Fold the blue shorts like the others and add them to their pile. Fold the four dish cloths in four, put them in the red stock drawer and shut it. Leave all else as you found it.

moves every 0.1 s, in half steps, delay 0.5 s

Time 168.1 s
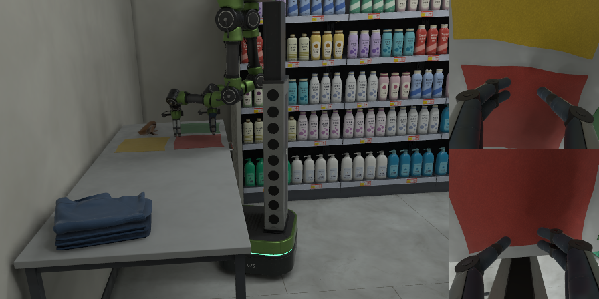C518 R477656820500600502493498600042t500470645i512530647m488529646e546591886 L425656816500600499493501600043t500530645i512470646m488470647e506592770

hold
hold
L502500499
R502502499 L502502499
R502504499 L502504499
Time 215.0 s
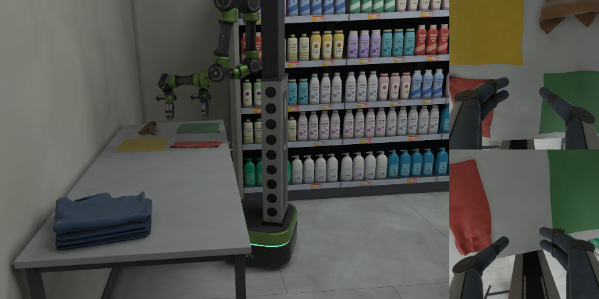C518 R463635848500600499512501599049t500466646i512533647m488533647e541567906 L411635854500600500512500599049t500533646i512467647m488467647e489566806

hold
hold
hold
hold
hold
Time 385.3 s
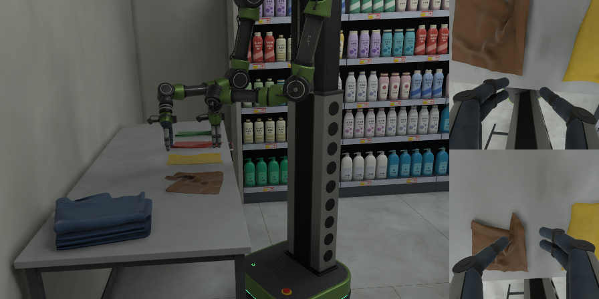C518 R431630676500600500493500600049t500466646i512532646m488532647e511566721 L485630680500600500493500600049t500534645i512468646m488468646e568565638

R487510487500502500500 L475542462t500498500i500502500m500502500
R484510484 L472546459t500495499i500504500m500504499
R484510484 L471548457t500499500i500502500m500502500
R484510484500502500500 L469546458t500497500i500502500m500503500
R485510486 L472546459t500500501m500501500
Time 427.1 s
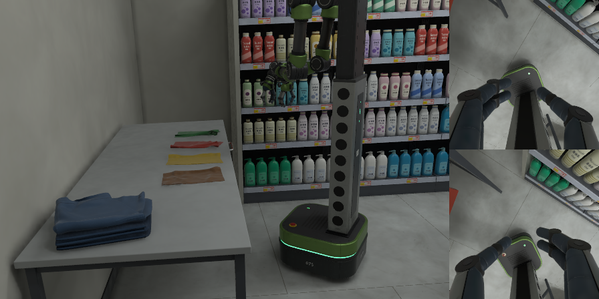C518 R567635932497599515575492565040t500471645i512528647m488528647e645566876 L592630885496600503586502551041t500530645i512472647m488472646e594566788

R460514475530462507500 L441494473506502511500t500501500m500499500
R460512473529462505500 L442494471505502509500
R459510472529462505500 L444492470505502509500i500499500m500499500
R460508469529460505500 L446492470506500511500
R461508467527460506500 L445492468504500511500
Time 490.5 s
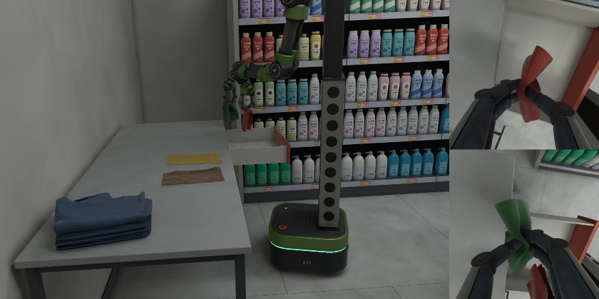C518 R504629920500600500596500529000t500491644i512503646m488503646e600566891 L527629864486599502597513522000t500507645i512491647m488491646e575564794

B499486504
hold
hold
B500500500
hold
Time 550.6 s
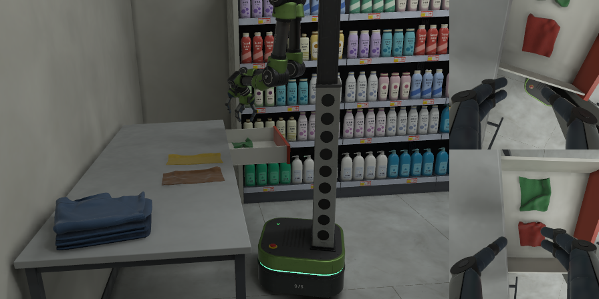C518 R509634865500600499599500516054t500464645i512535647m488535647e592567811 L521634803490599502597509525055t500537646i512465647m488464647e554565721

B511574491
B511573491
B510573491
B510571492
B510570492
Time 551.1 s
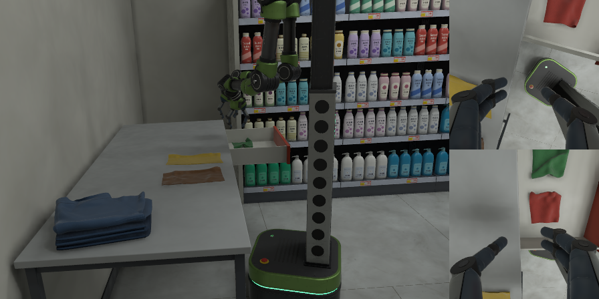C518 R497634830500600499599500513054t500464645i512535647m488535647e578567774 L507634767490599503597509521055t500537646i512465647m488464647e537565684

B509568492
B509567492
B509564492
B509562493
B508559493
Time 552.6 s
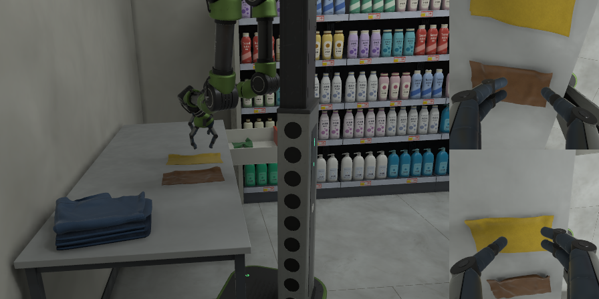C518 R462634743500600499600500505054t500464645i512535647m488535647e539567682 L467634680491599504599509513055t500537646i512465647m488464647e491565597

B502516498
B502511498
B501506499
hold
hold
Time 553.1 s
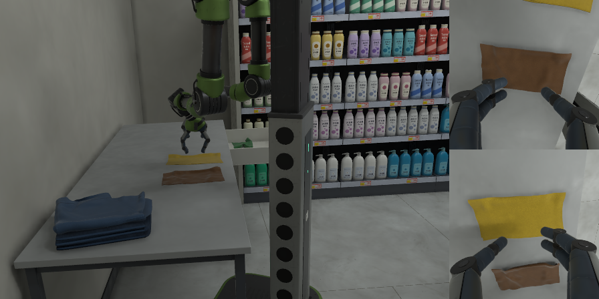C518 R456634730500600499600500503054t500464645i512535647m488535647e533567668 L460634666491600504599509512055t500537646i512465647m488464647e483565584

hold
hold
hold
hold
R500504500 L500504500
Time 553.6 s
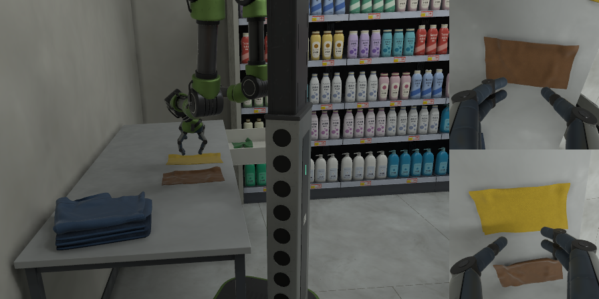C518 R454634727500600499600500503054t500464645i512535647m488535647e531567666 L458634663491600504599509511055t500537646i512465647m488464647e482565581

R499512504 L499512504499500498500
R501520508 L499522509499500496500
R499528511 L498530513498500494500
R498540513 L497540516498500494500
R497548516 L495546516498498494500
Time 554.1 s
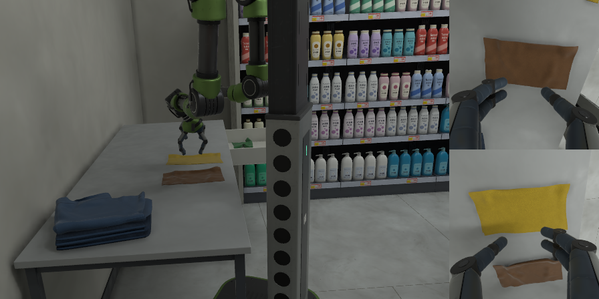C518 R455634727500600499600500503054t500464645i512535647m488535647e531567666 L458634663491599504599509511055t500537646i512465647m488464647e482565581

R497552516503502501500 L494552515497498492500
R498554513 L494556515497498492500
R501554508 L497556509497500492500
R500554506 L499556504497500492500
R501556502 L501556502
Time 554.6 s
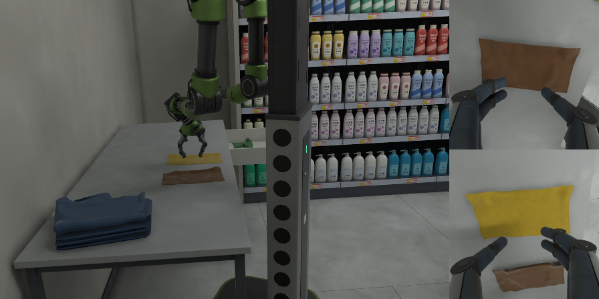C518 R454640729500600499600500503054t500464645i512535647m488535647e529567668 L458640666494600503599506511055t500537646i512465647m488464647e479564587

R501554497 L500556500
R501550497 L501552497
R501542497 L501544497
R501534497 L501534497
R501524497 L501526497
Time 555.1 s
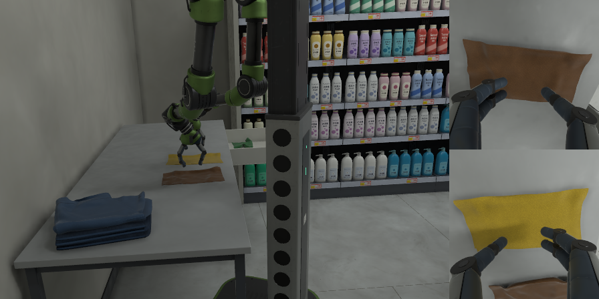C518 R454652732500600500600500502054t500464645i512535647m488535647e526567672 L457652669499600500599501512055t500537646i512465647m488464647e474561596

R501514497
hold
hold
L501500497
hold
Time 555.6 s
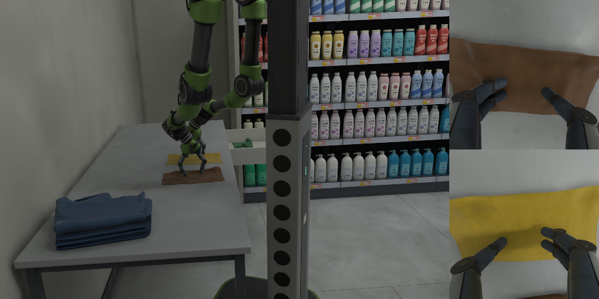C518 R454661732500600500600500502054t500464645i512535647m488535647e523566675 L457661669500600500599500512055t500537646i512465647m488464647e471557602

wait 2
R501500497
R501502497 L501502497
R501504497 L501504497
R501504497 L501506497
R501504497 L501508497
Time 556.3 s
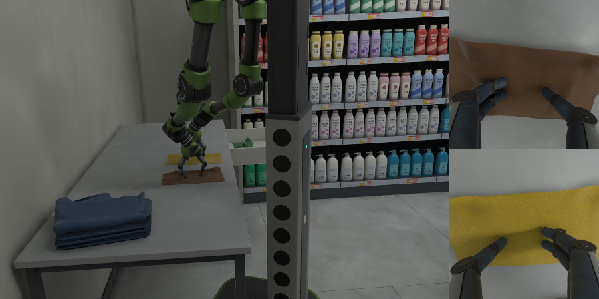C518 R454663732500600500600500502054t500464645i512535647m488535647e523566675 L457663669500600500599500512055t500537646i512465647m488464647e471557603

L501508497
R499502498 L501508497
R499504498
Rm500501500 L501506496
L501504496
R502504499
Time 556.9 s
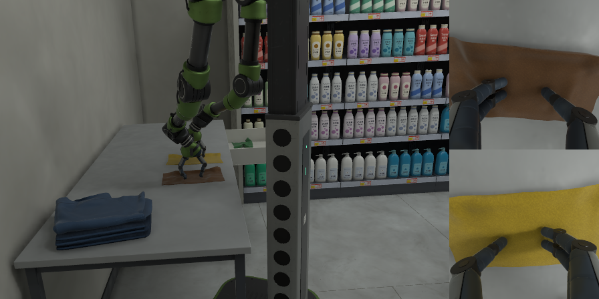C518 R454664732500600500600500502054t500464645i512535647m488535646e522566676 L457664669500600500599500512055t500537646i512465647m488464647e470556604

hold
hold
Lt500500499
R501504497500500500500 Li500499500
R501504497501500497500t500504501i500496501m500497501 Lt500496500i500504500m500504500
Rt500505500m500496500 Lt500495500i500505500m500505500
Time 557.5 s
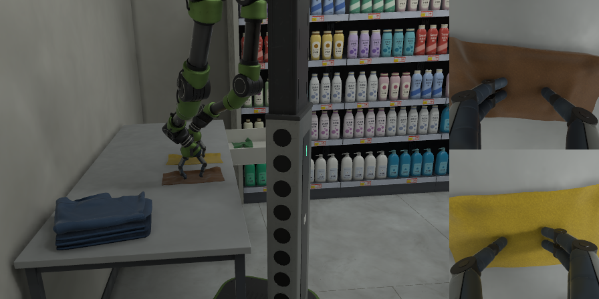C518 R454664732500600500600500502054t500464645i512535646m488535646e522566676 L457664669500600500599500512055t500537646i512465647m488465647e470556605

Ri500495500 L503506497
Rt500505500i500495500m500495500 Lt500495500i500505500m500505500
R501504497t500505500i500495500m500495500 Lt500495500i500505500m500505500
Rt500505500i500495500 L503504495m500505500
Rt500505500i500495500m500496500 Lt500496500i500505500m500505500
Rt500505500i500495500m500495500 Lt500496500i500505500m500505500
Rt500505500i500495500 L503506495t500496500
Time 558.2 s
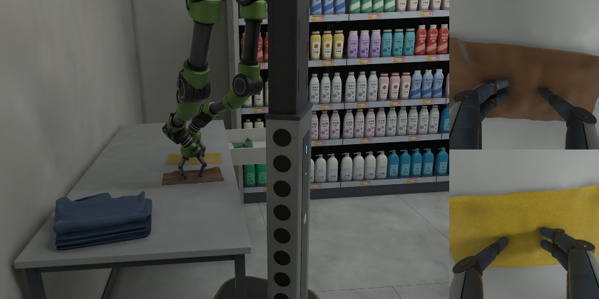C518 R454664732502600501600498502048t500467645i512532647m488532646e522566676 L457664669499600500599500512048t500533645i512468646m488468646e470556605

Rt500505500i500495500m500496500 Lt500496500i500504500m500504500
Rt500505500i500495500m500496500 Lt500496500i500504500m500504500
Rt500505500i500495500m500496500 Lt500496500i500504500m500504500
Rt500505500i500495500m500496500 Lt500496500i500504500m500504500
R504506499t500505500i500496500m500496500 Lt500496500i500504500m500504500
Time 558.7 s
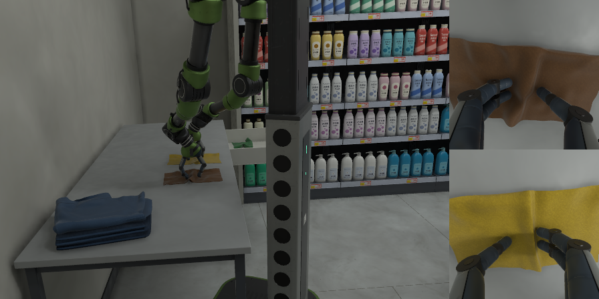C518 R453664732501600501600499502037t500472646i512527647m488527646e522566676 L457664669500600500599500512037t500528645i512474646m488474646e470556605

Rt500505500i500496500m500496500 Lt500496501i500504501m500504501
R503504497t500505500i500496500m500496501 Li500504501m500504501
Rt500505500i500496501 Lt500496500i500504500m500504500
Rt500505500i500496500m500496500 Lt500495500i500505500m500505500
R501506497t500505500i500495500m500495500 Lt500495500i500506500m500505500
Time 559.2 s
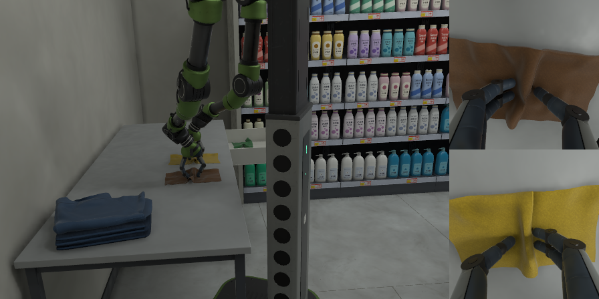C518 R453664732501600501600499502025t500478646i512520646m488522646e522566676 L457664669500600500599500512027t500523645i512479646m488478646e470556605

Rt500506500i500495500m500495500 L500504494t500495500m500505500
Rt500506500i500495500 Lt500495500i500505500m500505500
Rt500506500i500495500m500496500 L503506495t500495500i500506500m500505500
R503504497t500506500i500495500m500496500 L503506495t500495500i500506500m500505500
Rt500506500i500495500m500495500 Lt500495500i500505500m500505500
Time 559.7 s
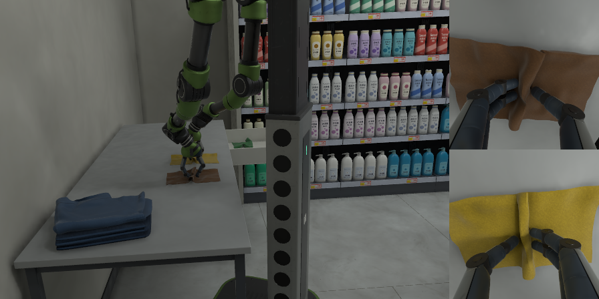C518 R454664732501600501600499502015t500484646i512516647m488517646e522566676 L457664669500600501599500512018t500518645i512484647m488483647e470556605

Rt500506499i500494499m500495500 Lt500495500i500506500m500505500
R503506497t500501499i500494499m500495500 Lt500497500i500506500m500506500
Ri500494499m500494499 Lt500500499i500506500m500506500
Rt500503499i500498499m500498499 Lt500500499i500507499m500507499
R501504497t500514494i500491496m500492496 Lt500493497i500506497m500506497
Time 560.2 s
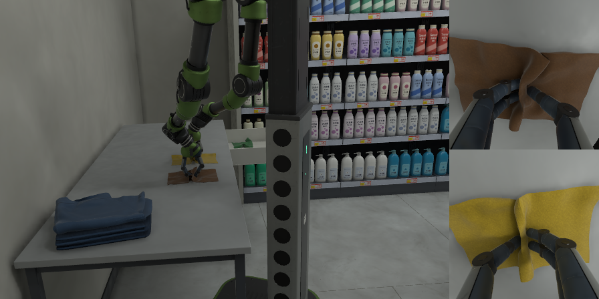C518 R453664732501600501600499502003t500491646i512511647m488512647e522566676 L457664669500600501599500512005t500512645i512491647m488489647e470556605

Rt500524487i500483492m500484492 Lt500481491i500513493m500513493
Rt500530481i500477488m500477489 Lt500471484i500520488m500520488
R503504497m500478489 Lt500469482i500522487m500522488
R503506497 L503504495
hold
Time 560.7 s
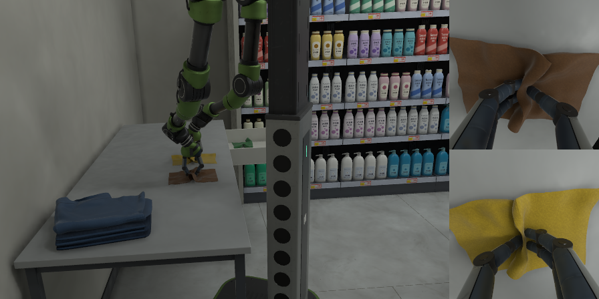C518 R454664732501600501600499502001t500491646i512509647m488510647e522566676 L457664669500600501599500512001t500513646i512495648m488494647e470556605

R503504497
hold
hold
hold
R503500497 L502500493
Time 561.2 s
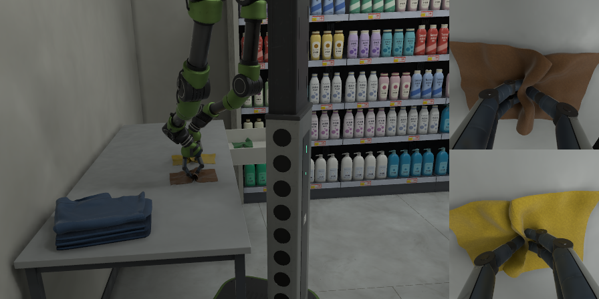C518 R453664732501600501600499502000t500493645i512508646m488509646e522566676 L457664669500600501599500512000t500511645i512495647m488495646e470556605

R503494497 L502494493
R503484497 L501486496t500471483
R504474499498500501500 L501476496
R504464499 L501464497
R504456499 L503458495
R503448497 L503448497
R501442497 L503442495501500502500
R501438497 L501438497501500504500
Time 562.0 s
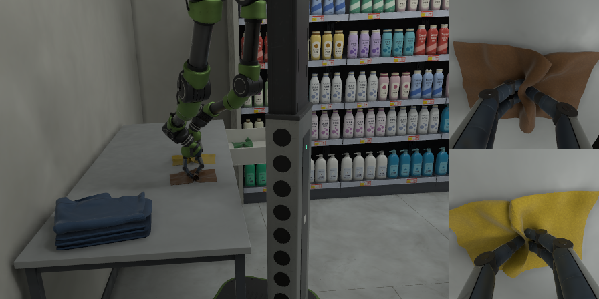C518 R454663732502600501600498502000t500493645i512508646m488509646e523566675 L457663669500600500599500512000t500510645i512495647m488495646e471557602

R501438497 L503438495502500506500
R502436499 L501438497503500508500
R501436497 L501438497503500508500
R501436497 L501438497503498508500
R501438497 L503438497503498508500
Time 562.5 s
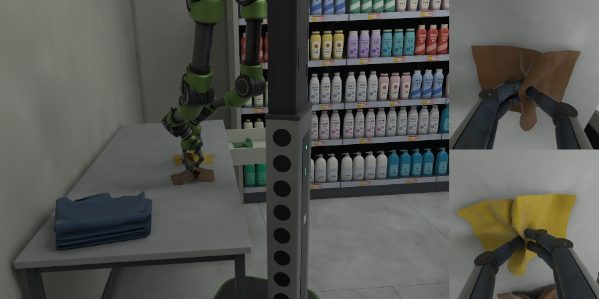C518 R454653732501600500600499502000t500493645i512508646m488509646e526567672 L457653669499600500599501512000t500510645i512495647m488495646e475561595

R499442498 L503442497503500508500
R501448497 L501446497503500508500
R501454497 L501456497502500506500
R501462497 L501462497502500506500
R501470497 L501470497
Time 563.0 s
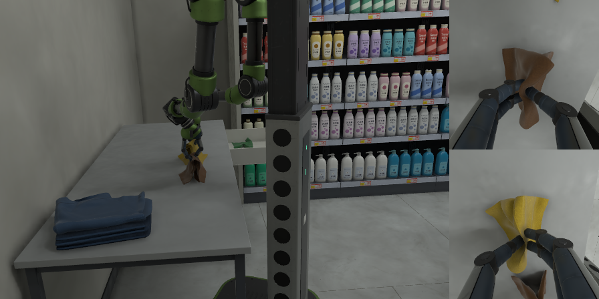C518 R454640732501600500600499502000t500493645i512508646m488509646e528567669 L457640669494600502599505513000t500510645i512496647m488495646e478563588

R501478497 L501478497
R501486497 L501488497501500502500
L501494497
hold
hold
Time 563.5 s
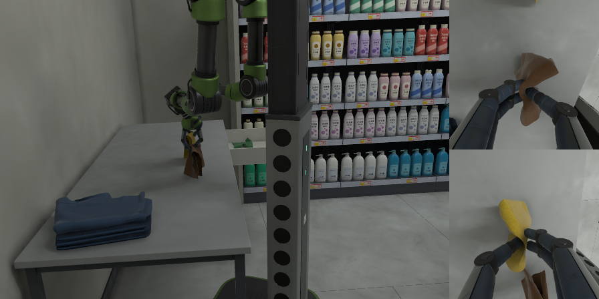C518 R454631732501600500600499502000t500493645i512508646m488509646e529567668 L457631668490599504599510513000t500510645i512496647m488495646e480564585

hold
R501498497501500502500
hold
hold
hold
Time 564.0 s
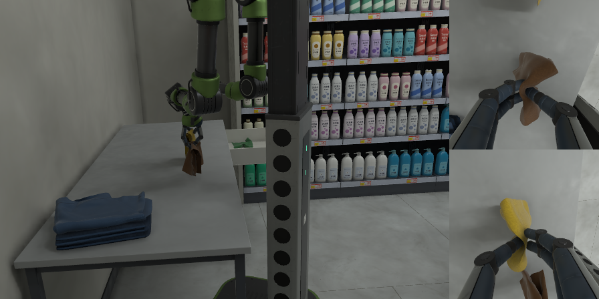C518 R454628732501600500600499502000t500493645i512508646m488509646e529567668 L457629669489599504599511513000t500510645i512496646m488495646e480564585

hold
hold
hold
hold
hold
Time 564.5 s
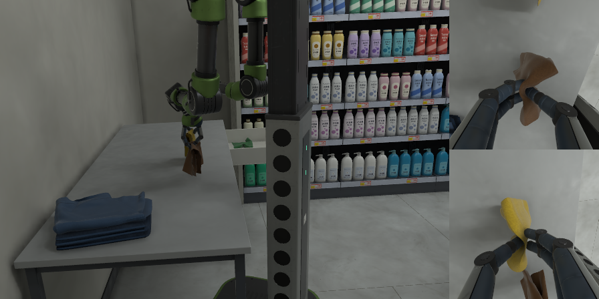C518 R454628732501600500600499502000t500493645i512508646m488509646e529567668 L457629668489599504599511513000t500510645i512496646m488495646e480564585

hold
hold
hold
hold
hold
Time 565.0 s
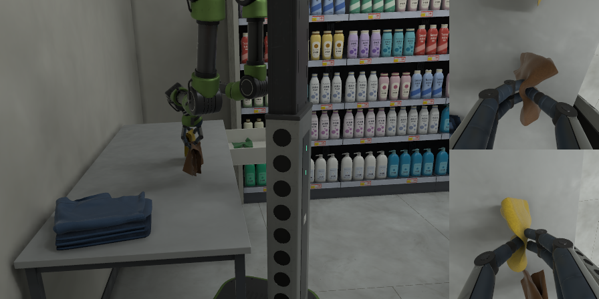C518 R454628732500600500600500502000t500493645i512508646m488509646e529567668 L457629669489599504599511513000t500510645i512496646m488495646e480564585

hold
B499498500
B498494501
R502498499 B497490502
B497487502
B495484502
B494480503
B493476504
B492472505
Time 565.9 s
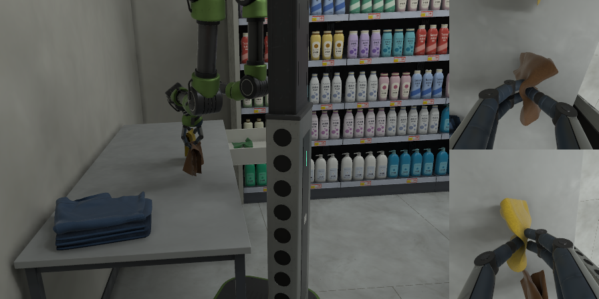C518 R455628733501600500600499502000t500493645i512508646m488509646e530567670 L458629669489599504599511513000t500510645i512496646m488495646e482564587

B491469505
B490467505
B490464506
B489460507
B488457507
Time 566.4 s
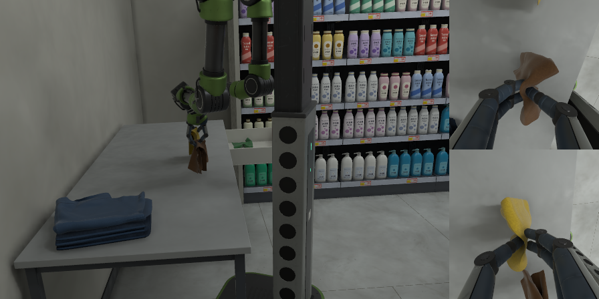C518 R460628741501600500600499503000t500493645i512508646m488509646e537567680 L464629677489599504598511514000t500510645i512496646m488495646e490564596

B486454507
B486452508
B485449508
B485447508
B484444509
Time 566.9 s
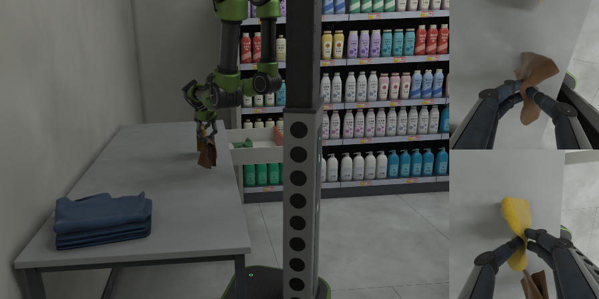C518 R469628756501600500600499506000t500493645i512508646m488509646e548567697 L475629692489599504598511516000t500510645i512496646m488495646e503564612

B483442510
B483441510
B483439509
B482437510
B481436510
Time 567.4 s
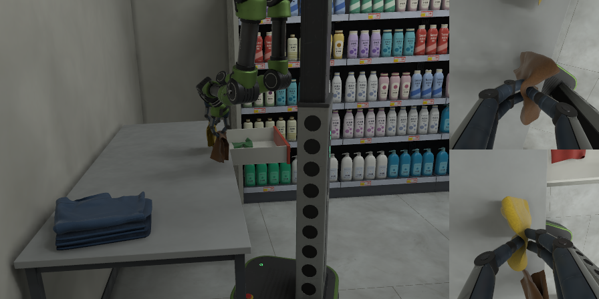C518 R482628777501600500600500509000t500493645i512508646m488509646e563567721 L490628714488599503598511519000t500510645i512496647m488496646e520564635

B481435511
B481434511
B481434511
B481433510
B481432511
